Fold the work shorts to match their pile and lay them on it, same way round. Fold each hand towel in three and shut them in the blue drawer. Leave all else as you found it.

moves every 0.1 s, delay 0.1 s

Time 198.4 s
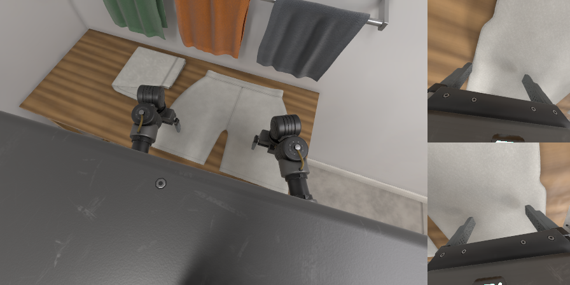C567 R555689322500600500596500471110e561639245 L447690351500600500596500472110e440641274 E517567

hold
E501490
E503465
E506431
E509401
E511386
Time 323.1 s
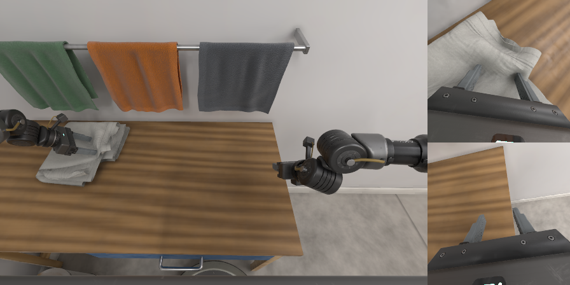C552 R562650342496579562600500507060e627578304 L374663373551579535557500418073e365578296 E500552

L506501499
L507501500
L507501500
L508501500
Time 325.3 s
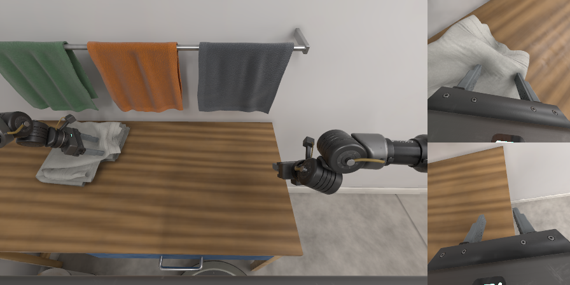C552 R562650342496579562600500507060e627578304 L380663372551578535557500418074e362578292 E500552

L496476495
L497475492499496501500
L499477490498493501500
L500479487498490502500
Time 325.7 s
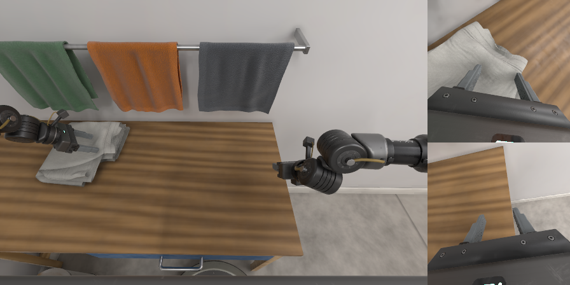C552 R562650342496579562600500507060e627578304 L379654370549579536560500420073e356573286 E500552

L501480484498489502500
L503482481498489502500
L504482479498489502500
L505487481498491501500
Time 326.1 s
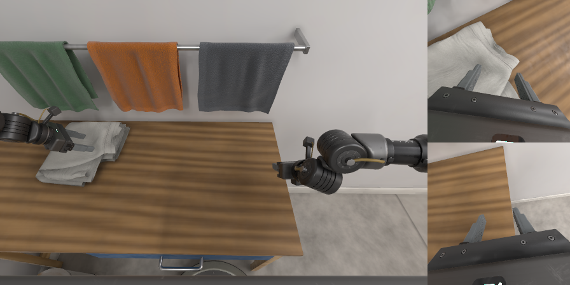C552 R562650342496579562600500507060e627578304 L380646363540582541571500430073e349569274 E500552

L504491485499494501500
L503496492
L501498497500499500500
L500500500
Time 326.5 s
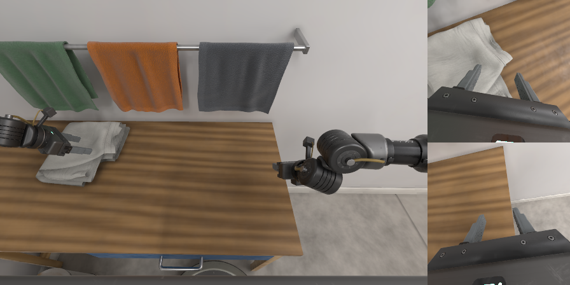C552 R562650342496579562600500507060e627578304 L381643358536583543577500436073e347567270 E500552

hold
hold
B495500500
B483500500
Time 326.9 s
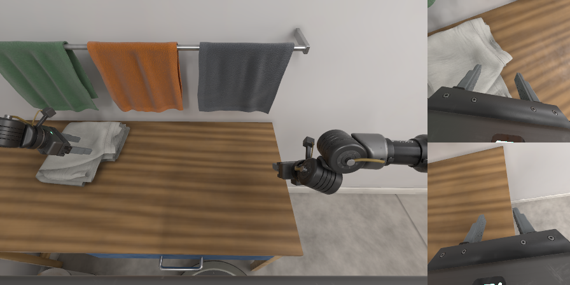C552 R562650342496579561600500507060e627578303 L381643358536583543577500436073e347567269 E500552

B468500500
B459500500
B460500500
B473500500
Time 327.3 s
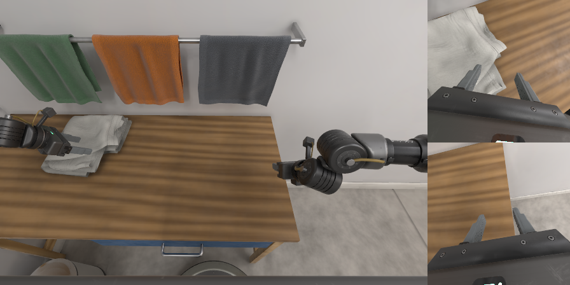C552 R562650343496579562600500507060e627578305 L381642359536583543577500436073e347568271 E500552

hold
hold
hold
hold
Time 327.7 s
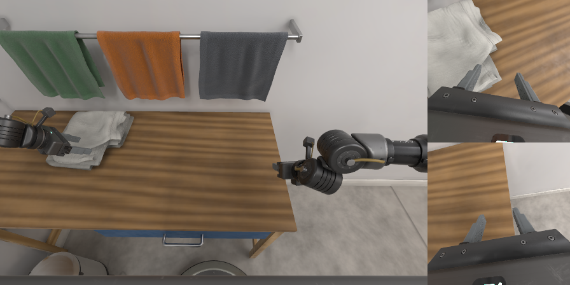C552 R562651341496579561600500507060e627578302 L381643358536583542577499436073e347567268 E500552

hold
hold
hold
hold
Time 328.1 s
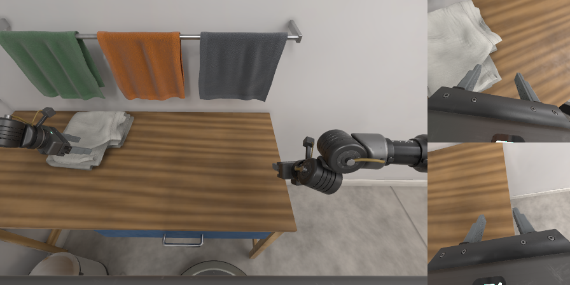C552 R562650342496579562600500507060e627578305 L381642359536583543577500436073e347568271 E500552

hold
hold
R500498500502498502500 L508497499502499497500
R502496505504497504497 L516496501503498494495
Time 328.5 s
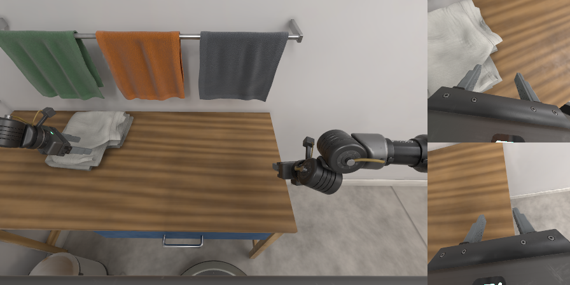C552 R561650342495578562600500508060e628578302 L382643358537582544577499436073e347568269 E500552

R506494511507495505500 L526494503505497491500
R507490516510494507500 L533492505506496490493
R508487518511493507500 L537492505507495488500
R508485520512492508497 L538492506508494487496
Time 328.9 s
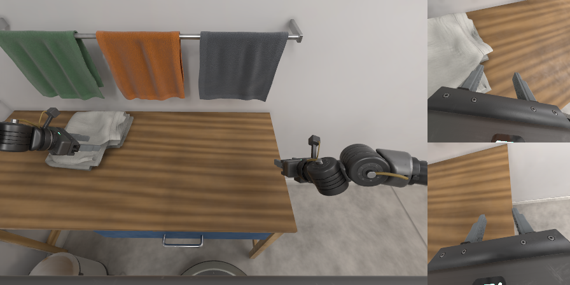C552 R564647347485571569599507515057e640583285 L394640360545573552580493440064e346570267 E500552

R506486521513492508500 L537492507508495486500
R506487522513492508500 L538492508508495486495
R505487522513492508500 L540492509508495486500
R504488521512492509497 L541492509508494486496
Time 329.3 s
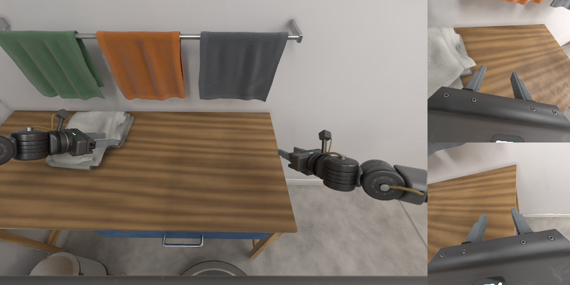C552 R566642356470557577595514527054e645584276 L409637363553558562582484445055e348575266 E500552

R502489520512493509500 L539491510508495486500
R501489520512493508500 L539492509508495487500e510521508
R499489521512492506500 L538493510508497489500
R498489521511492505500 L539493511509500492500
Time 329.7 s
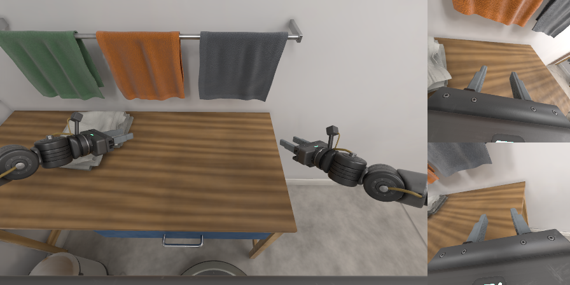C552 R566638364456540581590518540051e645585274 L425634367557541571582475448051e351584269 E500552

R497489521510492504500 L540493513511503495500
R497490521510492502497 L540494515511504498497
R497490522511491502500e493502512 L540494518512505499500
R497491523510491502500 L539493520511505499500
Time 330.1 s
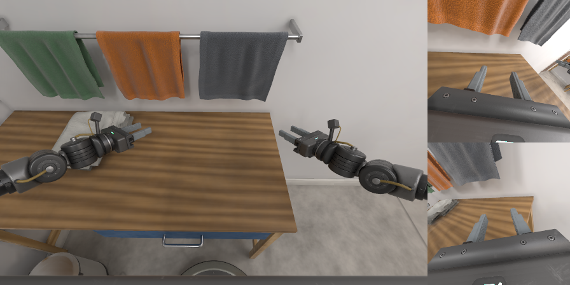C552 R565634372445526580584515552048e643587277 L441631373563527573578480441048e359594276 E500552

R497492523510492502500 L540494523511505498500
R497492524510492502500 L541494525511505498500
R497492523510492502500 L540495526511505499500e532516528
R497491524510492502500 L540494527512505499497e534514529
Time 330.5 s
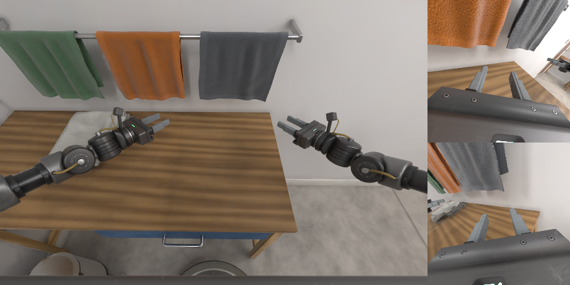C552 R564630382436514575577509564048e638589283 L457629383568515572573488433048e371602286 E500552

R497492525510492502497 L540494529512505499500e538513530
R498492526510492501500 L540496530511505499500e541512529
R498493522508493501500 L533495526509504499500
R498495516506495501500 L526497520507503499500
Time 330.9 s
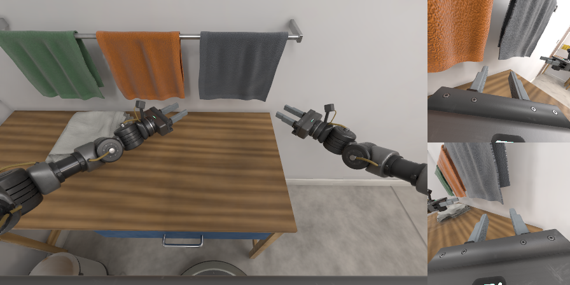C552 R563627391427503569569502573045e631593290 L472627394573503568568498427045e386606297 E500552

R498497508504497501500 L515498511
R499497503
L499499500500500500500
hold
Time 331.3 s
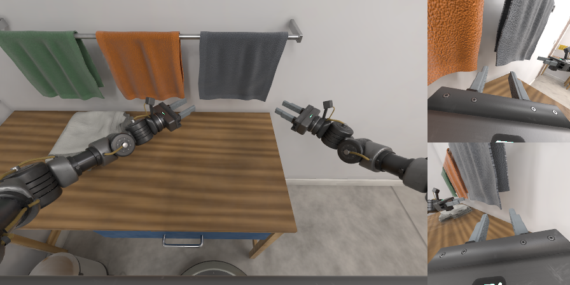C552 R563626394426500567567500574045e629594293 L476626397574500567567500426045e391607300 E500552

L499500500
hold
hold
hold
R495500506 L504500505
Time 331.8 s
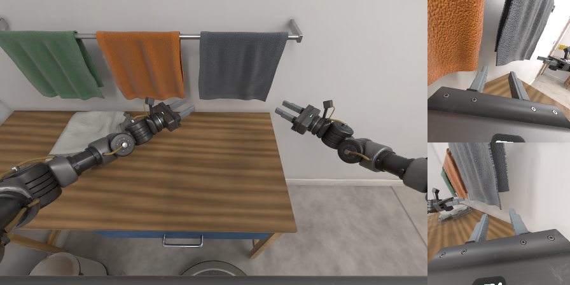C552 R563627394426500567567500574045e629594292 L476626397574500567567500426045e391607300 E500552

R490501512 L508500510
R485501517 L511500514
R486502517499501500500 L511501514
R485501515 L512500514
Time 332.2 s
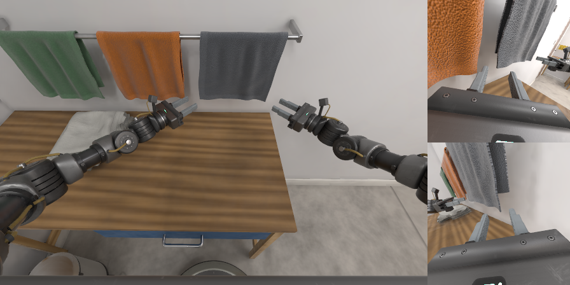C552 R558627399426500567567500574045e623595297 L479627401574500567567500426045e396607303 E500552

R486500514 L513499513
R486499514 L513499513
R486499514 L513500513
R485500514 L514500514
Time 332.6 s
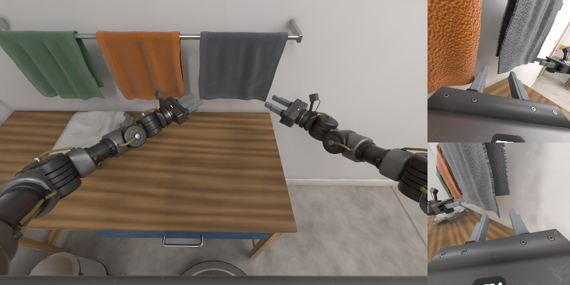C552 R553627405426500567567500574045e617596302 L484627407575500567567500425045e403606308 E500552

R485500514 L515499514
R484500514 L517499513
R486500513 L516500512
R490500508 L510500508
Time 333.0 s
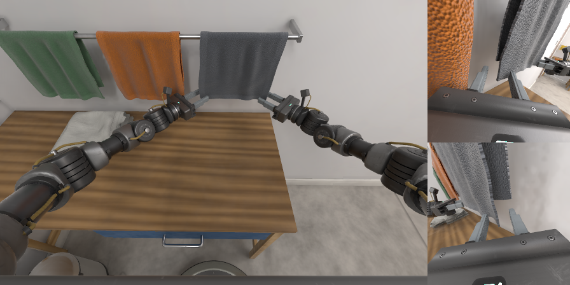C552 R547627410426500567567500574045e610597306 L491626412575500567567500425045e412605312 E500552

hold
L500500500
R500499499500500500491 L500499499501500500491
hold
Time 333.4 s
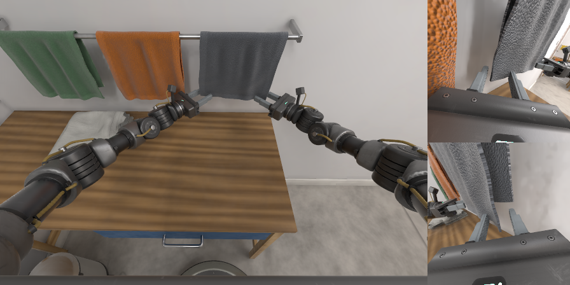C552 R545627412426500567567500574045e609598307 L492626414574500567567500426045e414605313 E500552

hold
hold
R500500499500500500491 L500500500500500500491
hold
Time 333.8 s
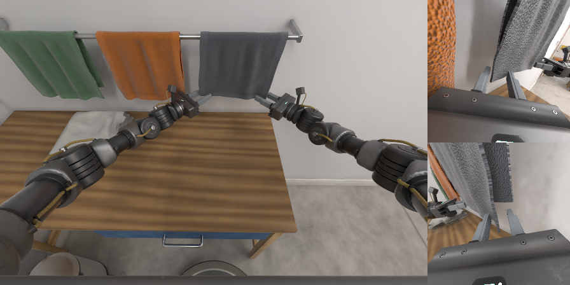C552 R545627412426500567567500574029e609597307 L492626414574500567567501426029e414605312 E500552

hold
hold
hold
hold
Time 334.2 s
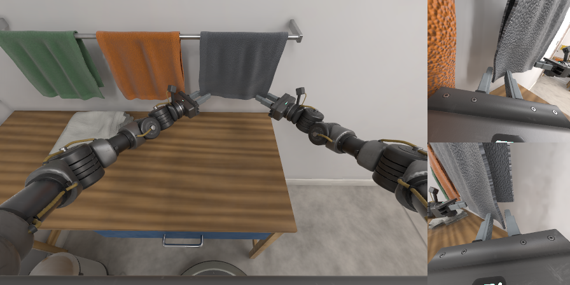C552 R545627412426500567567500574027e609598307 L492626414574500567567501426027e414605313 E500552

hold
hold
hold
hold
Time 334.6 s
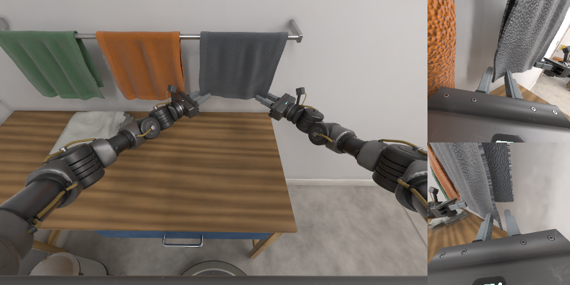C552 R545627412426500567567500574027e609598307 L492626414574500567567501426027e414605313 E500552

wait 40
R500499500500500500491 L500500499500500500490
hold
hold
hold
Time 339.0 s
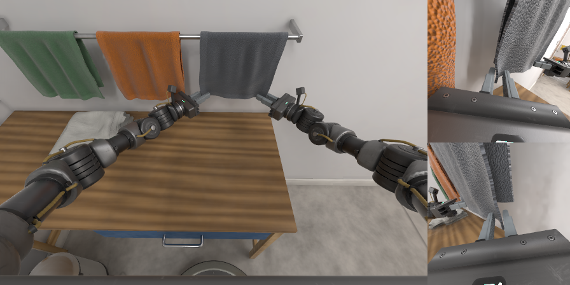C552 R545627412426500567567500574018e609597307 L492626414574500567567501426017e414605312 E500552

R500500500500500500491 L500500500500500500491
R500500500500500500491 L500500500500500500491
R500500500500500500495 L500500500500500500495
hold
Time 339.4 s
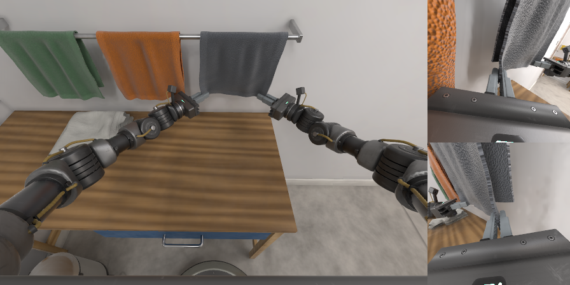C552 R545627412426500567567500574007e609597307 L492627414574500567567501426006e414605312 E500552

hold
hold
hold
hold
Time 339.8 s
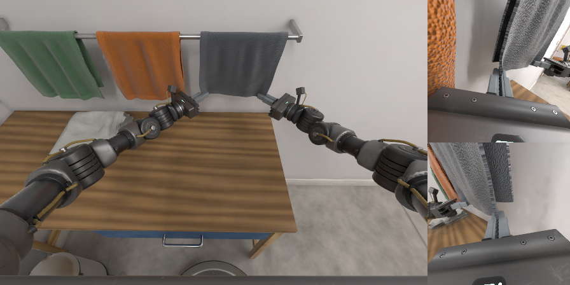C552 R545627412426500567567500574003e609597307 L492627414574500567567501426003e414605312 E500552

hold
hold
hold
hold
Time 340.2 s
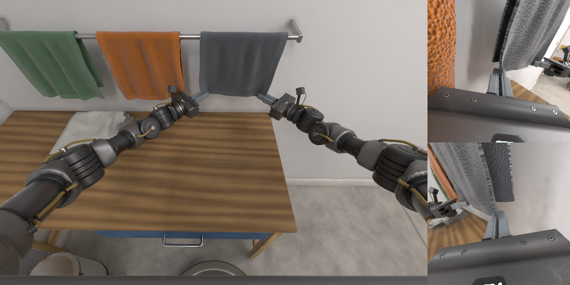C552 R545627412426500567567501574003e609597307 L492627414574500567567501426003e414605312 E500552

hold
hold
hold
hold
R500495492 L500494492
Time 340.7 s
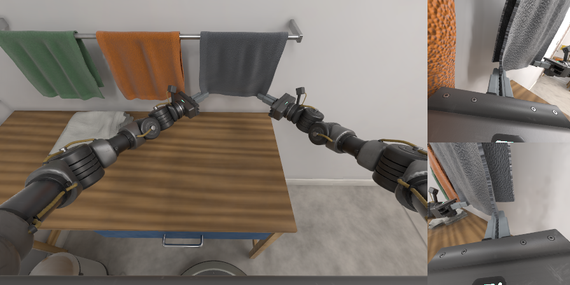C552 R545627412426500567567501574003e609597307 L492627414574500567567501426003e414605312 E500552

R500488483 L499488482
R500479471e534485485 L498480469e465500488
R500472463 L499473461
R500468461501499500500 L499469458
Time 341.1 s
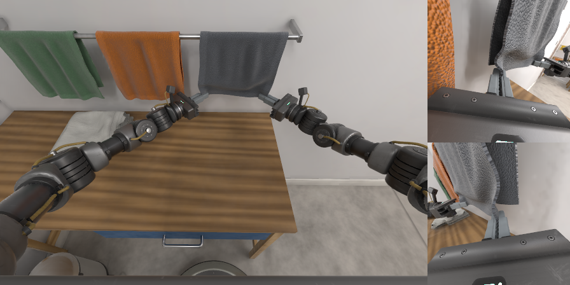C552 R545621404426500568568501574003e620593301 L492621406574500567567501426003e402605308 E500552

R500468462 L499468459499501499500
R500467466 L500467463
R500466468 L500466466
R500464471 L501465469e479489495
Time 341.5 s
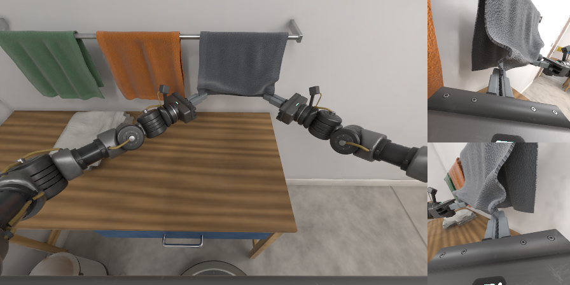C552 R545609389426500567567500574003e633586293 L492608390574500567567499426003e390604303 E500552

R501463472 L501464471
R501461474e519477486 L502462474
R501460476e518475487 L501460476
R501459477 L501459477
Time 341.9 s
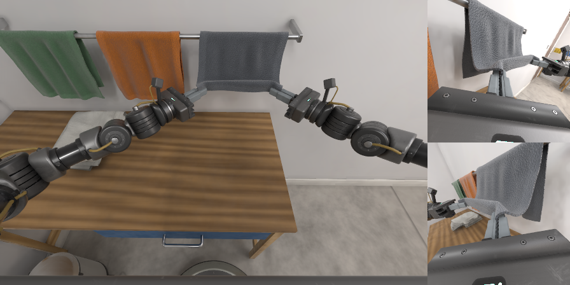C552 R546594379426500567567500574003e641577287 L492594379574500567567499426003e384598302 E500552

R501457478 L501456477
R501454479 L501454478
R501454479 L501453480
R501453480 L501453481e494466513
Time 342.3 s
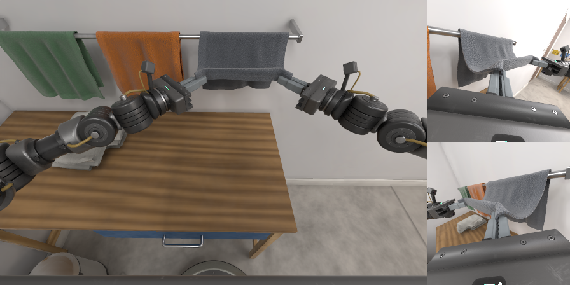C552 R546576370426500567567500574003e646568282 L492576370575500567567499425003e381590305 E500552

R501453482 L501453482
R500452483 L501452483
R500452484 L501452484
R501453485e505474494 L501453485
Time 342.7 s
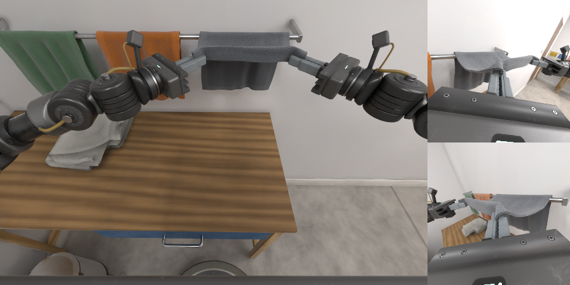C552 R546557362426500567567500574003e650559279 L493557363575500567567499425003e379574310 E500552

R501451486 L500451486
R501452487 L500451487
R500453488 L500453488
R500452489499500500500 L501452489499500500500e502439502
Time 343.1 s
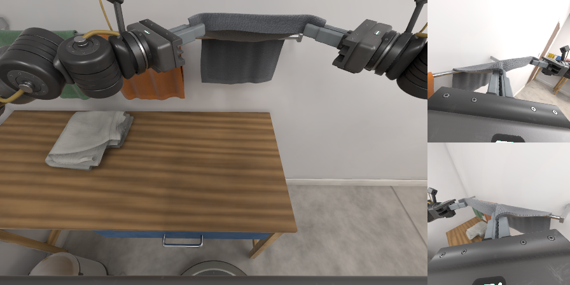C552 R547538357426500567567500574003e651549277 L493538357575500567567499425003e379554314 E500552

R501452489 L501452489e504439499
R501452489 L501452490
R501453490 L501454490499500500500
R501452491499500500500 L501452491
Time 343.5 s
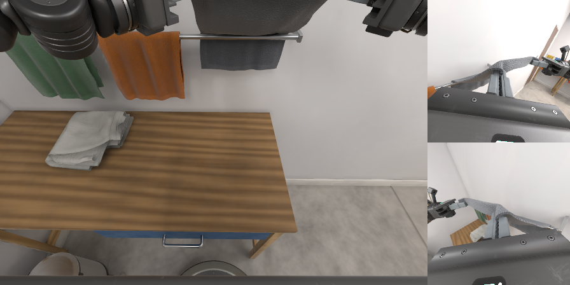C552 R547519353426501567567501574003e650540278 L494519353575500567567499425003e380532313 E500552

R501451492e493471503 L500451491499500500500
R501452492 L500452492
R500450492 L501451492499500500500
R501451493499500500500 L501451493
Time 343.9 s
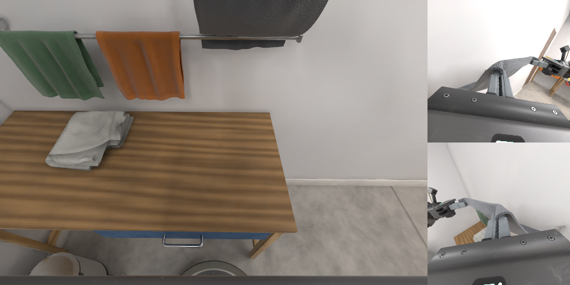C552 R547500350426501567567501574003e647529279 L494500350575501566567498425003e383516309 E500552

R501452494 L501452494499500500500e509466487
R501461496 L501460496
R500471498 L500471498
R500484499 L500484499
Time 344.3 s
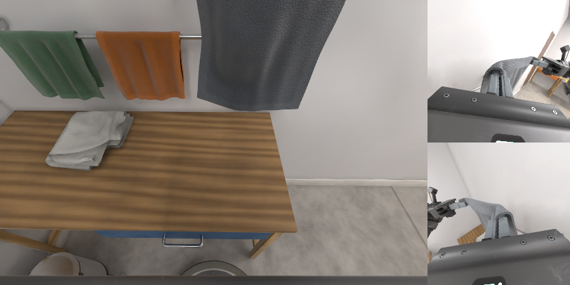C552 R548483348426502567567502574003e643520281 L494483348575502567567497425003e386505305 E500552

R500494500 L500495500
hold
hold
R500500500
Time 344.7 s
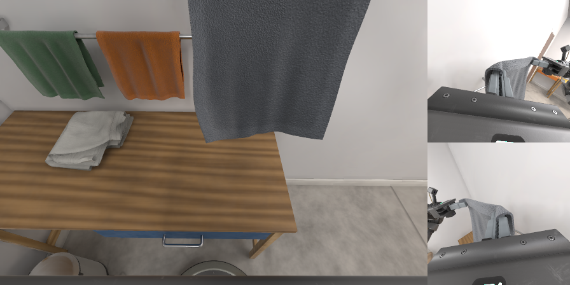C552 R548480347426502567567502574003e642519281 L494480348575502567567497425003e387504305 E500552

R500500500499500500500
hold
hold
hold
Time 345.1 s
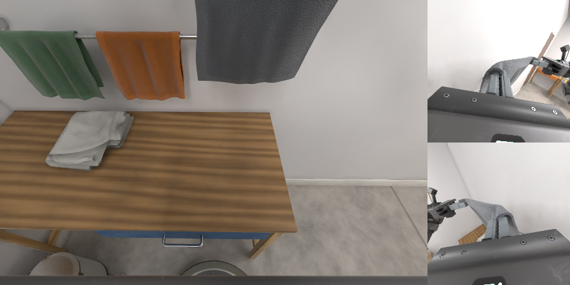C552 R548480348426503567567503574003e642519282 L494480348575502567567497425003e387504305 E500552

hold
hold
hold
hold
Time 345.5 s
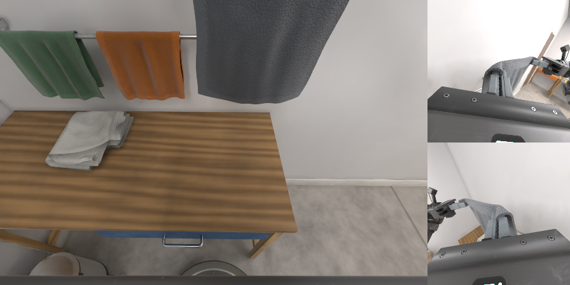C552 R548480348426503567567503574003e642519281 L494480348575502567567497425003e387504305 E500552

hold
hold
hold
hold
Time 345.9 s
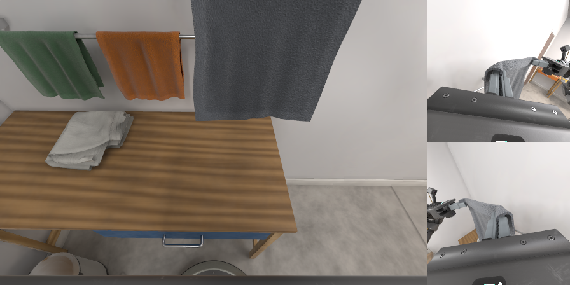C552 R548480348426503567567503574003e642519281 L494480348575502567567497425003e387504305 E500552

hold
hold
hold
hold
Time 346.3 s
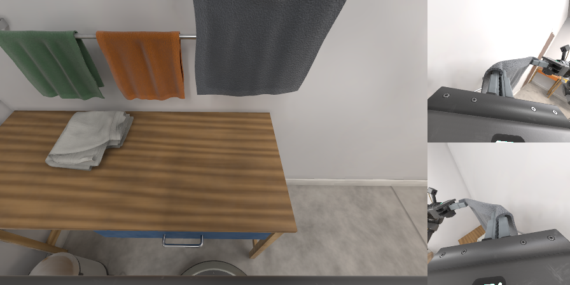C552 R548480348426503567567503574003e642519281 L494480348575502567567497425003e387504305 E500552

hold
hold
hold
hold
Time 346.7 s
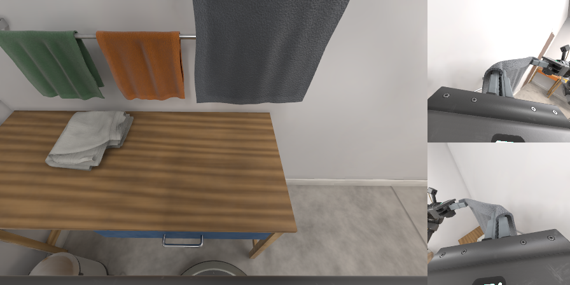C552 R548480348426503567567503574003e642519281 L494480348575502567567497425003e387504305 E500552

hold
hold
hold
hold
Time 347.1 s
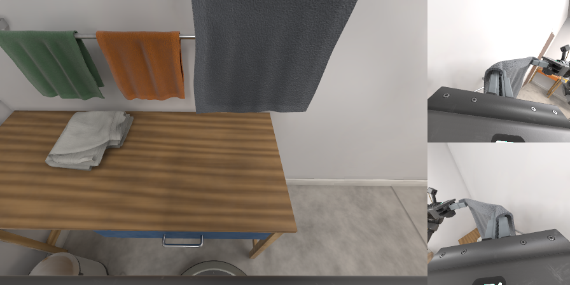C552 R548480348426503567567503574003e642519281 L494480348575502567567497425003e387504305 E500552

hold
hold
hold
hold
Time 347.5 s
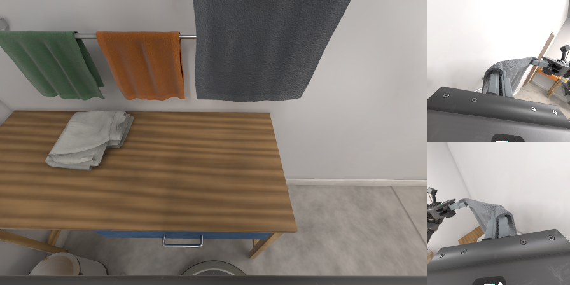C552 R548480348426503567567503574003e642519281 L494480348575502567567497425003e387504305 E500552

hold
hold
hold
hold
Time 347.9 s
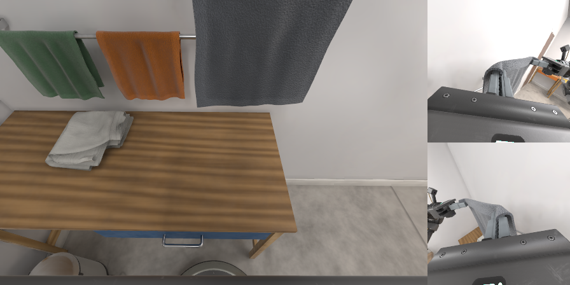C552 R548480348426503567567503574003e642519281 L494480348575502567567497425003e387504305 E500552

hold
hold
hold
hold
